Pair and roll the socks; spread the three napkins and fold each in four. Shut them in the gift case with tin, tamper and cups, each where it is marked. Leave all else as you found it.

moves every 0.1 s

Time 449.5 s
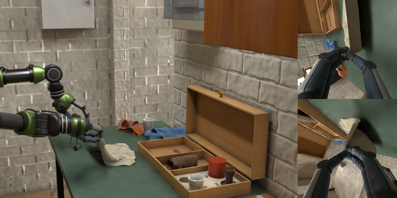C513 R455615587554551567417546532000t500496645i512504647m488502648e372556489 L434615643576565502435576499000t500502645i512496646m488497648e323558612

R480525492491495495500 L480525493500503504500
R481525492491494495500 L480525493500503504500
R480525493491494496500 L480525493500502504500
R480525492492494496500 L479525492500502504500
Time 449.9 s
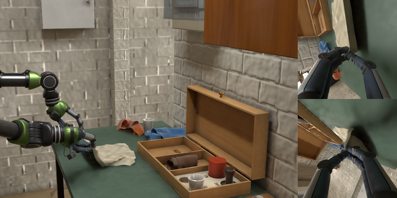C513 R448623585553555565418553522000t500496645i512504647m488502648e374555487 L427624640573568499432573500000t500502645i512496646m488497648e320556611

R479524492491494496500 L480524492500503504500
R479524492491494496500 L479524492500503504500
R479524492490494496500 L479523493501503504500
R480524492490493497500 L479524493501503505500
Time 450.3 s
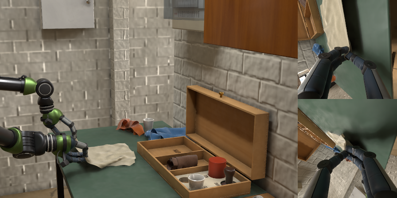C513 R441632582551559563420559510000t500496645i512504647m488502648e378555485 L420632638570571497429570503000t500502645i512496646m488497648e317555610

R479523492489492497500 L479523492500503505500
R479522492488492497500 L479523492500503505500
R481519493489493497500 L481519493500502505500
R486514494491494498500 L485514495500501504500
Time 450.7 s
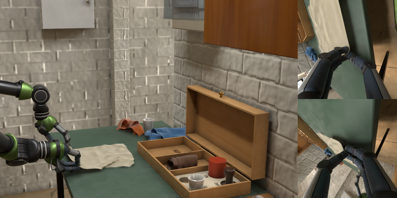C513 R434639580548565559422562495000t500496644i512503647m488502648e383555484 L414640635566575495425566505000t500502645i512496646m488497648e315554610

R491509496494496499500 L491508497
R496504498
hold
hold
hold
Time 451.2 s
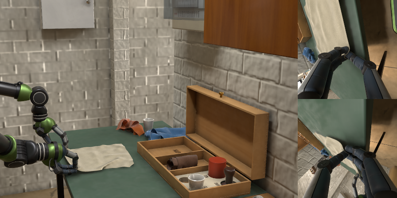C513 R433641579547567558422562491000t500496644i512503647m488502648e384555483 L412641635565576495424565505000t500502645i512496646m488497648e314554610

hold
hold
R500500501 L501500500
hold
hold
R500500500 L500500501
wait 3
Rt500519489i500485492m500483490 Lt500481488i500515492m500518490
Rt500503496i500500497m500500497 Lt500498496i500501497m500501497
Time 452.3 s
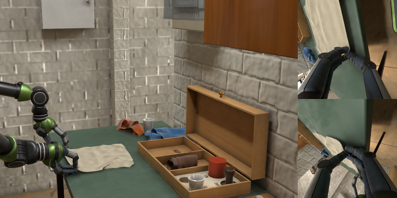C513 R433641579547567558422562491000t500496645i512503647m488502648e384555484 L412641635565576495424565505000t500502645i512496646m488497648e315554610

Rt500485500i500512499m500515499 Lt500517500i500484500m500485499
Rt500482501i500517500m500522500 Lt500523501m500478500
Rt500475502i500522500m500522499 Lt500524502i500478501m500479500
Rt500485501i500524501m500514500 Li500487501m500486500
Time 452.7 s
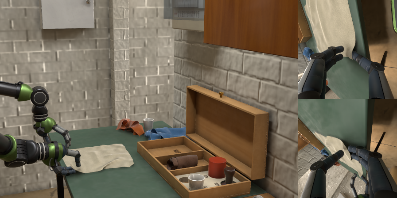C513 R433640579547567558422562491019t500479645i512511644m488520647e384555483 L413641635565576495424565505021t500518644i512480646m488479647e315554610

Rt500493501i500524502m500506500 Lt500513501i500493500m500494499
Rt500499500i500524502 Lt500513502i500499500m500498500
Ri500525503 L498503500500500501500t500514503
Ri500526503 Lt500515503
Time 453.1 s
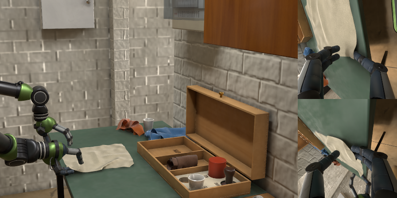C513 R433640579546567558422562491033t500472645i512518643m488526647e384555483 L413640635565576495424565505030t500521643i512474647m488474647e315554610

Ri500527503 Lt500516503
Ri500527504 L497503500t500517503
Ri500528504 Lt500518503
Ri500529504 L496503499t500519504
R498504498i500530503 L496503499t500520504
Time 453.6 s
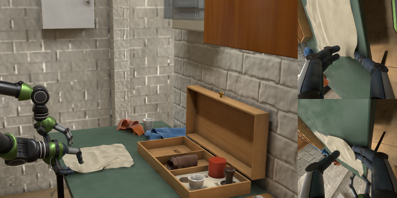C513 R433639579546567558422562491034t500473645i512520644m488526647e384555483 L413640635565576496424565506032t500523644i512474647m488474647e315554610

Ri500531503 L496503499t500520504
R498503498i500532503 L495503499t500521503
Ri500533503
R497503498i500534503 L495504499t500521503
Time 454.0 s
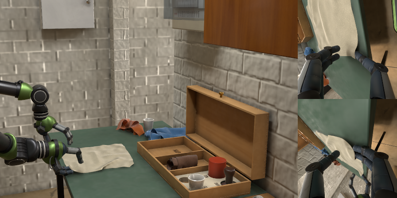C513 R433639579547567558422562491035t500473645i512522645m488526647e384555483 L413639635565576496424565506034t500525645i512474647m488474647e314554610

R497503498 L495503499
R497503499i500534502 Lt500521502
R498503499i500534502 L495504499t500521502
R497501497 L493502500
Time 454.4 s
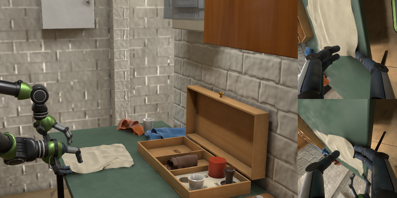C513 R433638579547567558422562491036t500473645i512525646m488526647e385554482 L413639635565576496424565506036t500527646i512474647m488474647e314554610

R495499494i500533501 L489500501
R494495489i500532501 L485496503
R494490484499501500500 L482491505500499501500t500517501
R498485482499502500500i500524500 L485486506501498501500t500514500
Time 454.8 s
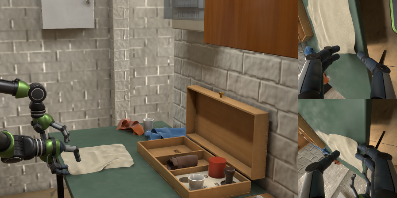C513 R431636576547567558422562491043t500473645i512538649m488526647e386553478 L409637636564576496424565505045t500536647i512474647m488474647e312553607

R503480482499504500500i500517499 L491483505501496501500t500508500
R509477485499506500500i500500499 L498481505501494501500t500496500
R515475488498506501500i500478499 L502482505502493502500t500486499
R519477491498506501500i500475499 L506484506502494502500t500484499
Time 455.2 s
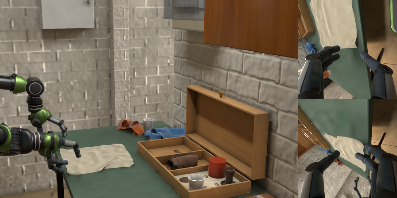C513 R434629571549568554421561494047t500473645i512547648m488526647e383549472 L407631637563577500423563502048t500539647i512474647m488474647e309551606

R522479493498506500500i500480499 L510487506502494502500
R521482496499505500500 L512489506501495501500t500494499
R519485498499504500500i500495499 L512492505500496501500
R514490499 L509495504
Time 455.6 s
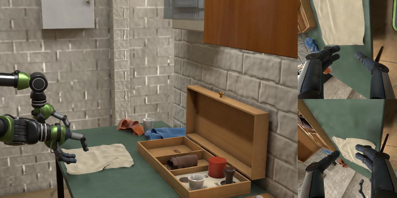C513 R441622569552570550421561498037t500473645i512527647m488526647e372548473 L411627639562578506422562498037t500528646i512474647m488474647e311553609

hold
hold
hold
hold
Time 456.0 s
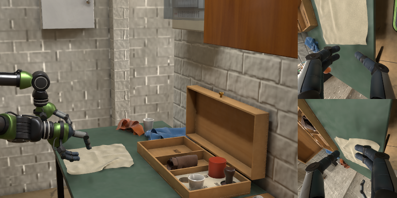C513 R443621569552570549421561498037t500473645i512526646m488526647e369548474 L412626640561579506421562497036t500527646i512474647m488474647e312553609

R501499501513516511500 L509498500497493501500
R501500501524532522500 L518497501494487501500
R500501501533543531500 L525496502491482501500
R499502500535547534500 L527496503490481502500
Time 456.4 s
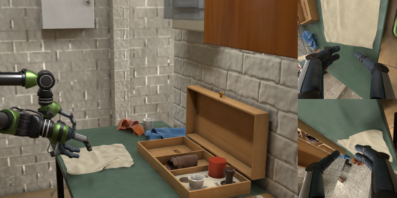C513 R443621569553568550416535541037t500473645i512526646m488526647e375550475 L418625640560580509422560481036t500527646i512474647m488474647e317555611

R498502499535549535500 L527495503490480502500
R498501500535549536500 L526494503490480502500
R498500500536549536500 L526494502490481501500
R499500501536549535500 L526494502489481501500
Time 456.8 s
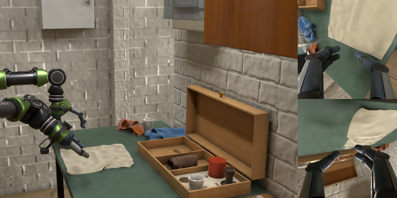C513 R443621569553569549451477584037t500473645i512526646m488526647e374552480 L427623641555582513428555457036t500527646i512474647m488474647e326559615

R499500501536548535500 L526494502489481501500
R499500500536548535500 L527494503489480501500
R500499500537548535500 L527494503490480501500
R500499501537548535500 L527495503490480502500
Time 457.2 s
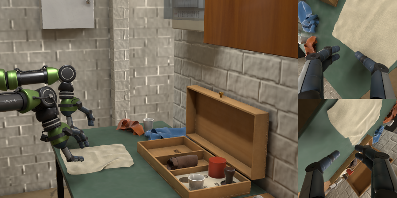C513 R443621569553569549518435573037t500473645i512526646m488526647e366553486 L436622642551585516440547435036t500527646i512474647m488474647e335561618

R499499501537548534500 L526494502490481502500
R499499501537548534500 L526494502490481501500
R499499500537548534500 L526494503490480501500
R499499500537547535500 L526494503489480501500
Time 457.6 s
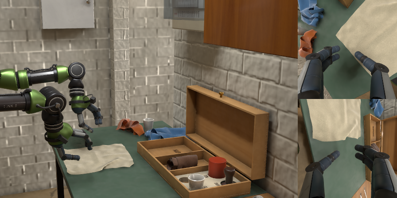C513 R443621569554569548573433516037t500473645i512526646m488526647e358553495 L445620643545588517457538418036t500527646i512474647m488474647e345562621

R499499500537547535500 L526494503489480501500
R500499501537547534500 L526494503490481501500
R500499500537548534500 L527494502490481501500
R499499501535546532500 L526494502490481501500
